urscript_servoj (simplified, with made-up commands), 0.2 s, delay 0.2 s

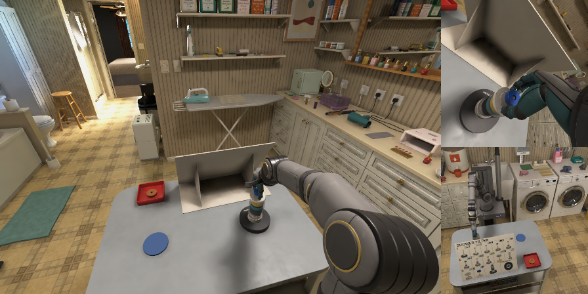R joints 64 17 54 105 -19 30 4, 522 -113 1019, -2 -1 -100, 99 -13 -2, 34, tips 13 16 104, 18 63 105, 4 63 105. Torso joints 541. Base. Camera 27 139 1537, 84 -19 -51, -22 -98 0
servoj([1.1199, 0.2954, 0.9379, 1.8286, -0.3252, 0.5274, 0.0782])
rq_move(147)
set_thumb([0.013, 0.016, 0.104])
set_index([0.018, 0.063, 0.105])
set_middle([0.004, 0.063, 0.105])
set_torso([0.541])
set_base([0.000, 0.000, 0.0000])

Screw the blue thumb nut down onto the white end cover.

servoj([1.2296, 0.8721, 1.2674, 1.3925, -0.2663, 1.0947, -1.0700])
rq_move(148)
set_thumb([0.012, 0.016, 0.104])
set_index([0.018, 0.062, 0.105])
set_middle([0.004, 0.062, 0.105])
set_base([0.000, 0.000, 0.0001])
